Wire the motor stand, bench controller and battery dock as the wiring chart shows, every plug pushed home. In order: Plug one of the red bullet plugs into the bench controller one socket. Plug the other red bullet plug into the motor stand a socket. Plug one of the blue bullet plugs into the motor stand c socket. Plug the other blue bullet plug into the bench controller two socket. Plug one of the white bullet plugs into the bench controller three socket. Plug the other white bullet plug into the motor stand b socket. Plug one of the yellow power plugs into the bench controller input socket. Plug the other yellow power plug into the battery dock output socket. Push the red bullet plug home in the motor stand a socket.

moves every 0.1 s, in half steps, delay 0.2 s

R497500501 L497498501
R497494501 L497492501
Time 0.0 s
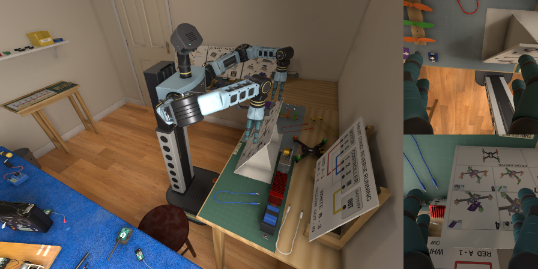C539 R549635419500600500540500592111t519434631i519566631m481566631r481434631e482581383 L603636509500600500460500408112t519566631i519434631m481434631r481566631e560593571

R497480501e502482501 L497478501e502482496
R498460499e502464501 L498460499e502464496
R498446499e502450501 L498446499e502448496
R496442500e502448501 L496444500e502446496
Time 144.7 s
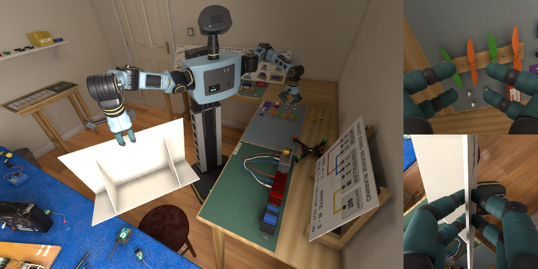C539 R427605378492599515457483588000t518494630i519505630m481505630r481493630e417572442 L635670532500600500427500569029t519523609i519477609m481477609r481523609e601601600

hold
hold
hold
hold
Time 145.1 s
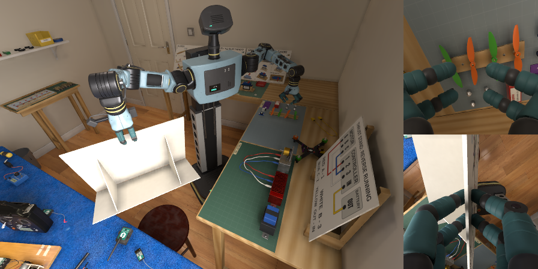C539 R428604379492599515457483588000t518494630i519505630m481505630r481493630e418572442 L635671533500600500427500569029t519523609i519477609m481477609r481523609e601601600

hold
L525504494500488500500
L553510485500474500500
L588516472500458500500
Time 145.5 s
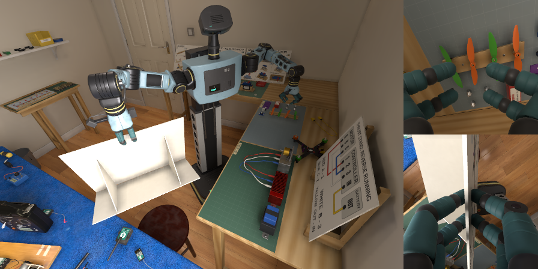C539 R427604379492599515457483588000t518494630i519505630m481505630r481493630e417572442 L635671533500600500427500568029t519523609i519477609m481477609r481523609e601602600

L610522467500446500500
L625526462498438499500
L627532461499436497500
L620542463499436497500
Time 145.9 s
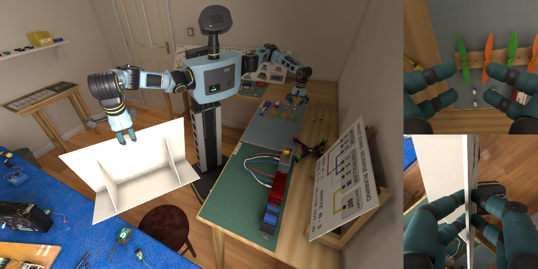C539 R427604378492599515457483588000t518494630i519505630m481505630r481493630e418572442 L648673529499600501414499551029t519523609i519477609m481477609r481523609e610602593

L610552467500440496500
L592560472500446496500
L574560479500454496500
L555550486499464497500
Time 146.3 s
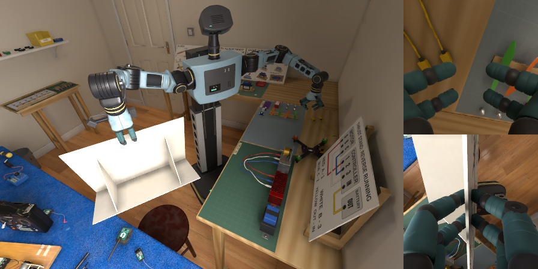C539 R427604378492599515457483588000t518494630i519505630m481505630r481493630e417572442 L670680522498600500401498515029t519523609i519477609m481477609r481523609e624602578

L540538490497472497500
L524522496
L509510500500492496500
L502502501
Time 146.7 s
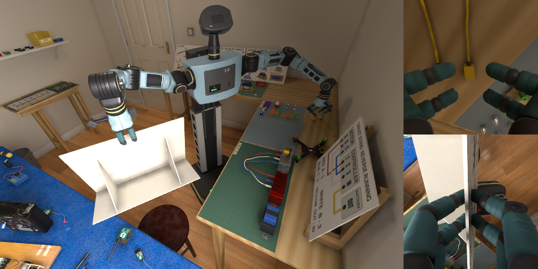C539 R428604378492599515457483588000t518494630i519505630m481505630r481493630e417572442 L682690519499600500401499489029t519523609i519477609m481477609r481523609e630603565

hold
hold
Rt500529480i500459461r500541462 L497520503
L494538504499498502500
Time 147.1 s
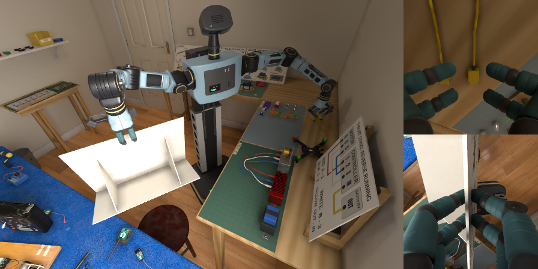C539 R427604379492599515457483588000t518494630i519505630m481505630r481493630e417572442 L682691518500600500401500487029t519523609i519477609m481477609r481523609e630603564

L493548506
L494542504
L497534503
L497528503
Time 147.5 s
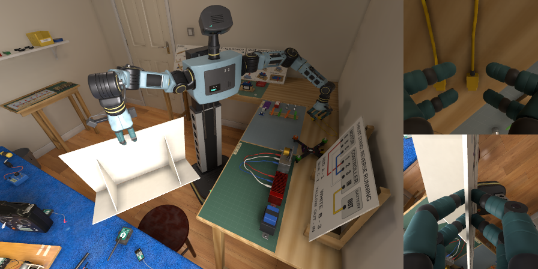C539 R427604378492599515457483588000t518494630i519505630m481505630r481493630e417572442 L681696518500600500401500486029t519523609i519477609m481477609r481523609e631604562

L499524502
L498524504
L499516502
hold
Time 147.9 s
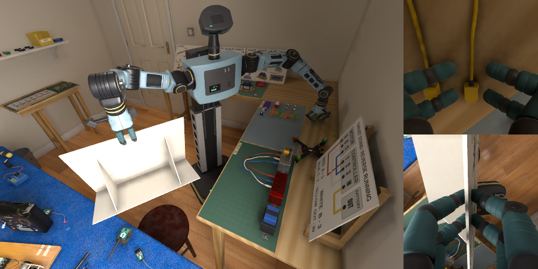C539 R427604378492599515457483588000t518494630i519505630m481505630r481493630e417572442 L681702519499600500401500486029t519523609i519477609m481477609r481523609e632605560

hold
hold
L499504502
Lt500500501i500500501m500500501r500500501
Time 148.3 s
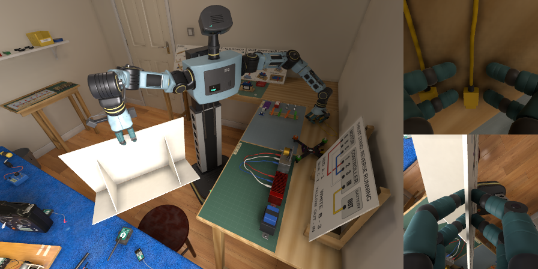C539 R427604378492599515457483588000t518494630i519505630m481505630r481493630e417572442 L681704519500600500401500486029t519523609i519478609m481478609r481523609e632606559

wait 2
Lt500495500i500505500m500505500r500495500
hold
Lt500495500i500505500m500505500r500495500
Lt500495500i500505500m500505500r500495500
Lt500495500i500504500m500504500r500495500
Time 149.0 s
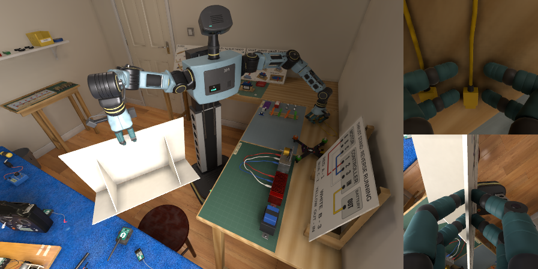C539 R427604378492599515457483588000t518494630i519506630m481505630r481493630e417572442 L681704519500600500401500486022t519519609i519480609m481480609r481520609e632606559

L501504503i500504501m500504501
Ri500460462r500542461 Lt500496501i500504501m500499501r500501501
Lt500496501i500504501
Lt500495500i500505500
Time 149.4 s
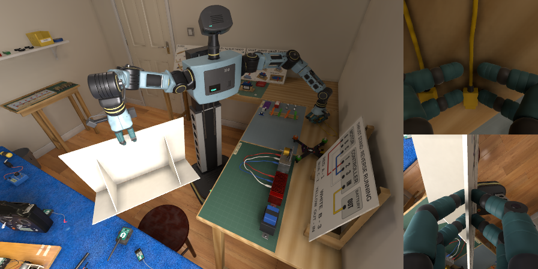C539 R427604378492599515457483588000t518494630i519505630m481505630r481493630e417572442 L681704519500600500401500486012t519513609i519485608m481484609r481515609e632606558

Lt500495500i500505500
Lt500495500i500505500
Lt500495500i500505500
Lt500495500i500505500
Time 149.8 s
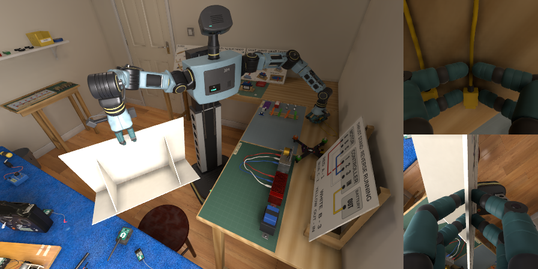C539 R427604378492599515457483588000t518494630i519506630m481505630r481494630e417572442 L681704519500600500401500486001t519508609i519491609m481484609r481516609e632606558

Lt500495500i500505500
Lt500497498i500505497m500505498r500495498
Lt500492492i500513489m500514490r500486490
Lt500487487i500520481m500521483r500479483
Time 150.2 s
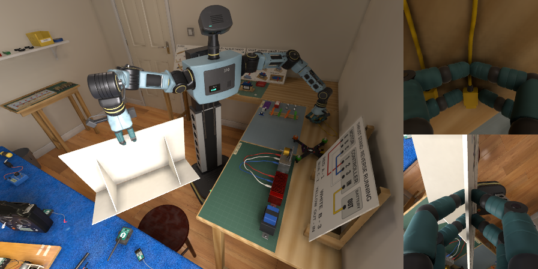C539 R427604378492599515457483588000t518494630i519506630m481505630r481494630e417572442 L681704519500600500401500486000t519505610i519492610m481483609r481517609e632606559

Lt500486486i500521479m500521481r500479481
Lt500487488r500480483
Li500520481m500520483
hold
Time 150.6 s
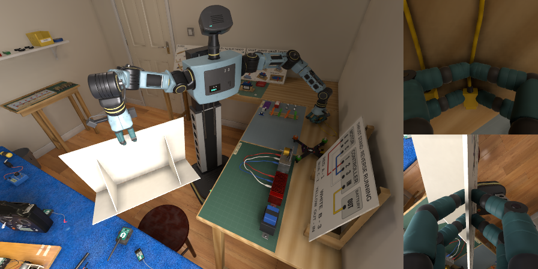C539 R427604378492599515457483588000t518494630i519506630m481505630r481494630e417572442 L681704519500600500401500486000t519504608i519494608m481486608r481513608e632606558

hold
L499484502
L499462502
L499440502500504500500
L499426502500512500500
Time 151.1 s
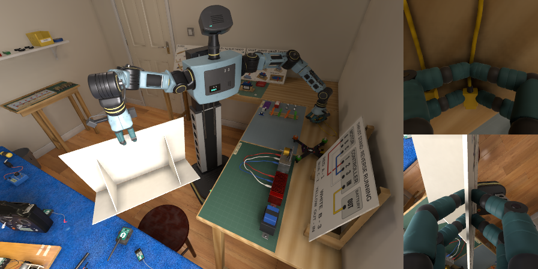C539 R427604378492599515457483588000t518494630i519506630m481505630r481494630e417572442 L681703519500600500401500486000t519504608i519494608m481486608r481513608e632606559

L502404501500522500500
L503384499500530500500
L505370498500536500500
L504366500500538500500
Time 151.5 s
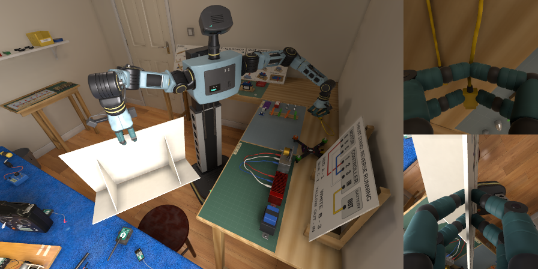C539 R427604379492599515457483588000t518494630i519506630m481505630r481494630e417572442 L682686518500600500400500497000t519504608i519494608m481486608r481513608e629602567

Rt500529479i500460463m500460464r500542460 L503366499502540501500e491498516
L501366498501542503500e496498505
L499366497501546503500e500498496
L495364496501550503500i500520480e505492489
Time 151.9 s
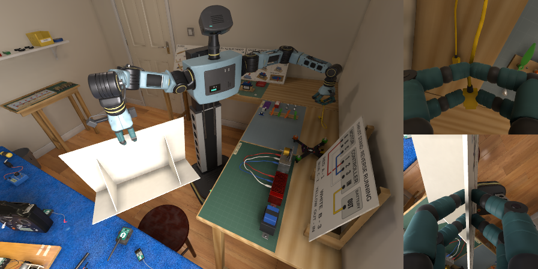C539 R427604379492599515457483589000t518494630i519506630m481505630r481494630e417572442 L682665518501600500402501518000t519504609i519494609m481486608r481513608e627601572

L494366495502554501500
L490366493502556501500
L490366493502556501500
L490372493502554501500
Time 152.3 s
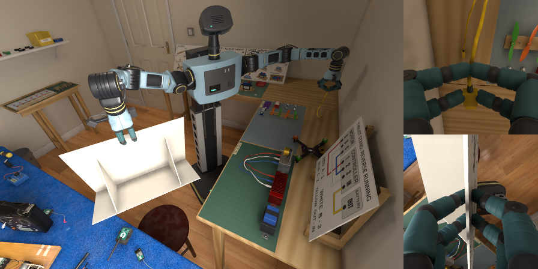C539 R427604379492599515457483588000t518494630i519506630m481506630r481494630e418573442 L681639517501600499414501550000t519504609i519494609m481486608r481513608e628600570

L491406491502542501500
L491442491502528501500
L491468491502518501500e506488483
L490474493500516500500e504490486
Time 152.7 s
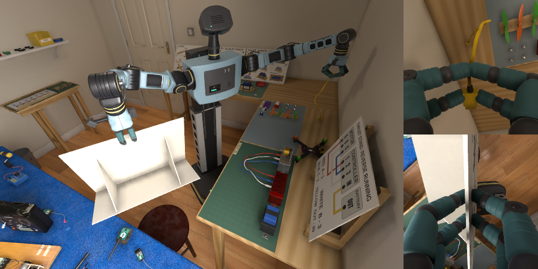C539 R427604378492599515457483588000t518494630i519506630m481506630r481494630e417573442 L680621515500600500430501572000t519505609i519494609m481486608r481513608e630597565

Re501496498 L491476496500514500500e499472497
Re503498499 L490476498500514500500e498470499
Re503500499 L491476496502512501500e496466498
L489474495502512501500e496460498
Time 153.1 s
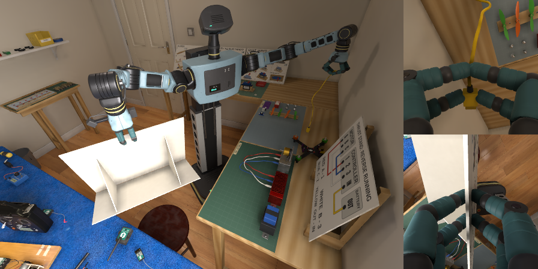C539 R427604378492599515457483588000t518494630i519506630m481506630r481494630e417572442 L679617514501600499436501577000t519505609i519494609m481486608r481513608e631596564

L490472498502512501500e496458498
L485466495502520501500
L461462475499540502500
L437458449499562502500
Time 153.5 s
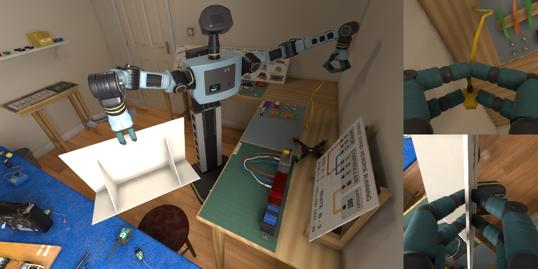C539 R427604378492599515457483588000t518494630i519506630m481506630r481494630e417572442 L677613512500600500442500582000t519505609i519494609m481486608r481513608e630592563

L418460430500574500500
L409466419500578500500e501466470
L407472416499578502500e504476462
L408478416498570504500e506478454
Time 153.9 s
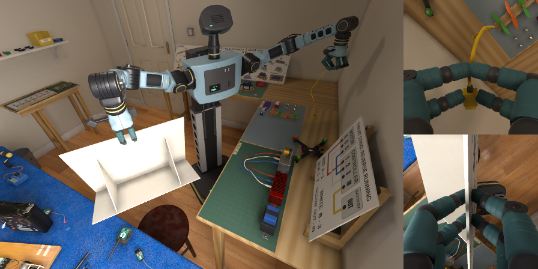C539 R428604379492599515457483588000t518494630i519506630m481506630r481494630e417572442 L667606503501600501475500597000t519505609i519494609m481486608r481513608e630585562

L413484416498552504500e504476453
L413490416497534501500e501470450
L413494416497522501500e495462447
L411496415497516503500e491456443
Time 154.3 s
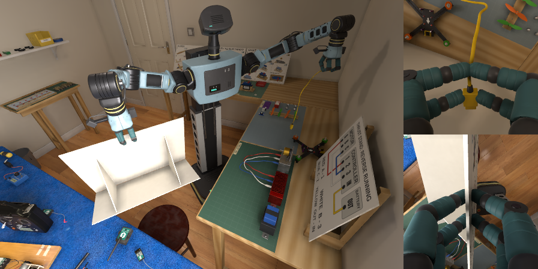C539 R427604378492599515457483588000t518494630i519506630m481506630r481494630e417572442 L651602487501600501514499599000t519505609i519494609m481486608r481513608e630580555

L412498414498514504500
L412500414498512504500
L412500414497512501500e478454428
L414500414497512501500e474458427
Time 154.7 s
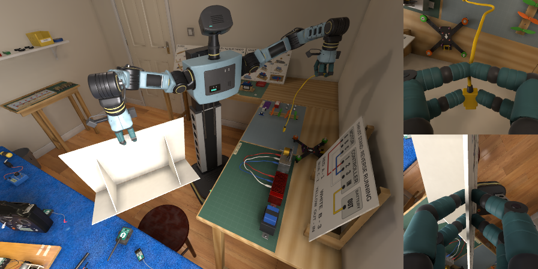C539 R427604378492599515457483588000t518494630i519506630m481506630r481494630e417572442 L634602470501600501525499597000t519505609i519494609m481486608r481513608e628571542

L417500418497514501500e470462425
L424500426497512503500e471472428
Rt501529480i500460464r500542459 L438500439497510503500
L454500457
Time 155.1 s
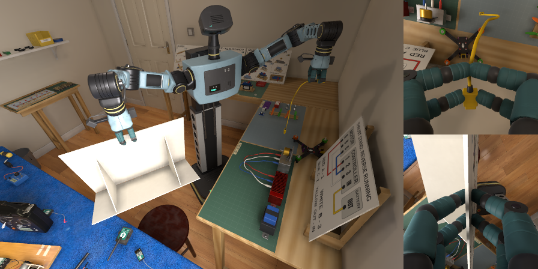C539 R427604378492599515457483588000t518494630i519506630m481506630r481494630e417572442 L619602455501600501532499595000t519505609i519494609m481486608r481513608e624564529

L475502478497504501500
hold
hold
L500500504499500502500
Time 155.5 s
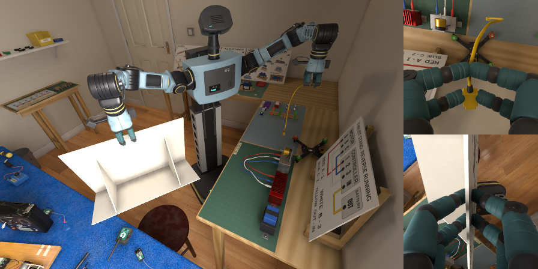C539 R427604378492599515457483588000t519494630i519506630m481506630r481494630e417572442 L613602448501600500535499594000t519505609i519494609m481486608r481513608e621562524

hold
L501498503
hold
hold
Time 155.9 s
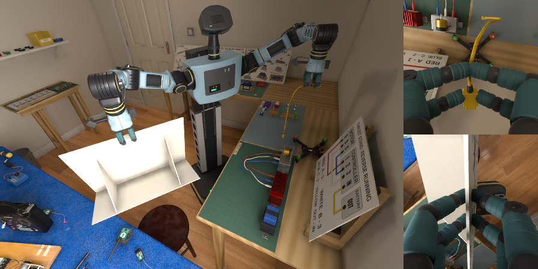C539 R427604378492599515457483588000t519494630i519506630m481506630r481494630e417572442 L613602449500600500535500594000t519505609i519494609m481486608r481513608e621562524

hold
hold
hold
hold
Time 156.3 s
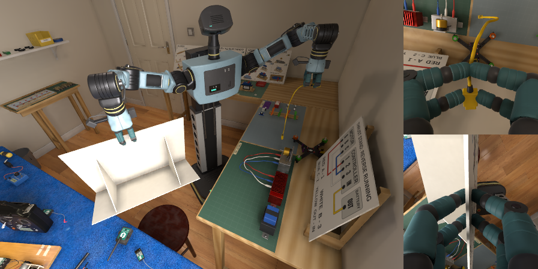C539 R427604378492599515457483588000t519494630i519506630m481506630r481494630e417572442 L613602448500600500535500594000t519505609i519494609m481486608r481513608e621562524

hold
hold
hold
Lt500486487
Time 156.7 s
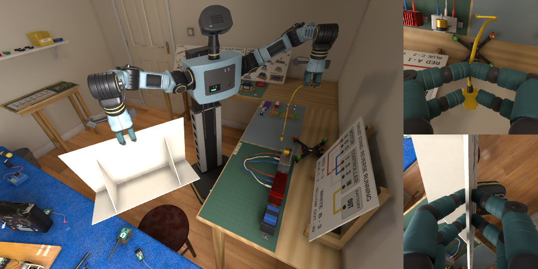C539 R427604378492599515457483588000t519494630i519506630m481506630r481494630e417572442 L613602448500600500535500594000t519505609i519494609m481486608r481513608e621562524

hold
hold
hold
hold
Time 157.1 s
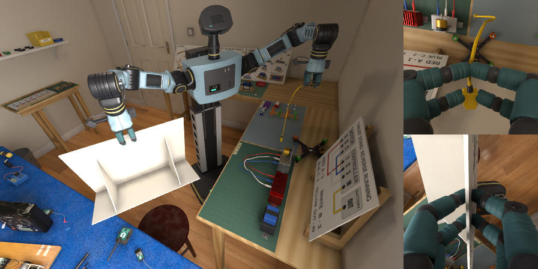C539 R427604378492599515457483588000t519494630i519506630m481506630r481494630e417572442 L613602448500600500535500594000t519505609i519494609m481486608r481513608e621562524

hold
hold
hold
hold
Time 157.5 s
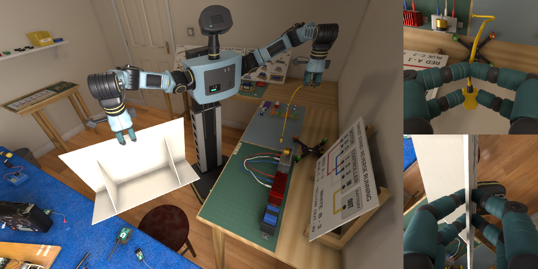C539 R427604378492599515457483588000t519494630i519506630m481506630r481494630e417572442 L613602448500600500535500594000t519505609i519494609m481486608r481513608e621562524

hold
hold
hold
hold
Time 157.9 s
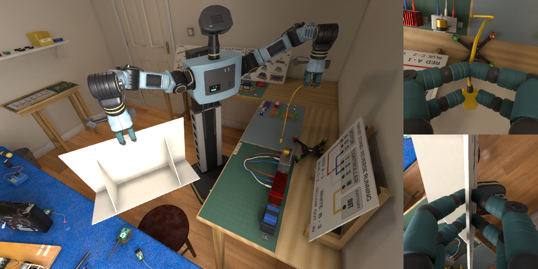C539 R427604378492599515457483588000t519494630i519506630m481506630r481494630e417572442 L613602448500600500535500594000t519505609i519494609m481486608r481513608e621562524

hold
hold
hold
hold
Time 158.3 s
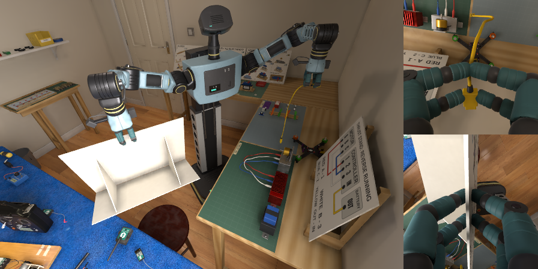C539 R427604378492599515457483588000t519494630i519506630m481506630r481494630e417572442 L613602448500600500535500594000t519505609i519494609m481486608r481513608e621562524

hold
hold
hold
hold
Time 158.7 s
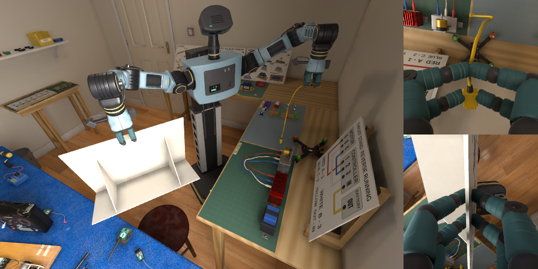C539 R427604378492599515457483588000t519494630i519506630m481506630r481494630e417572442 L613602448500600500535500594000t519505609i519494609m481486608r481513608e621562524

hold
Rt499529480r500542458
hold
B503496493
B508489480
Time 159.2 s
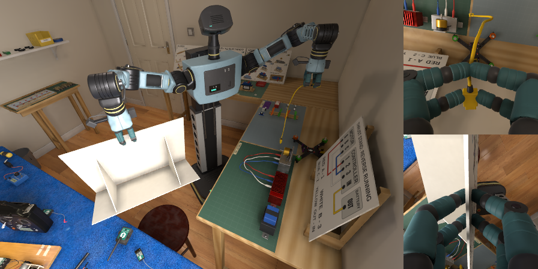C539 R427604378492599515457483588000t519494630i519506630m481506630r481494630e417572442 L613602448500600500535500594000t519505609i519494609m481486608r481513608e621562524

B515480464
B521472451
B525465440
B527460432
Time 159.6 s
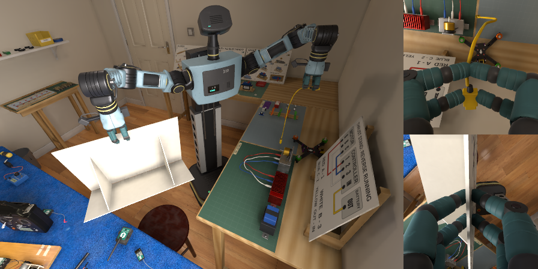C539 R418603379493599515462483591000t518494630i519506630m481506630r481494630e410572442 L608602439499600500540501592000t519505609i519494609m481486608r481513608e618563512

B529458427
B529458426
B528459429
B525463436
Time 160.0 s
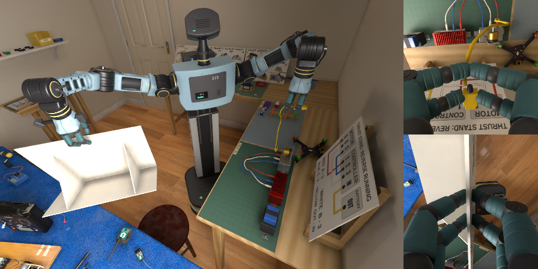C539 R380604380496598517479483596000t518494630i519506630m481506630r481494630e385572445 L577602403500600500557500582000t519505609i519494609m481486608r481513608e603562475

B522469445
B517477458
B512485473
B505493488
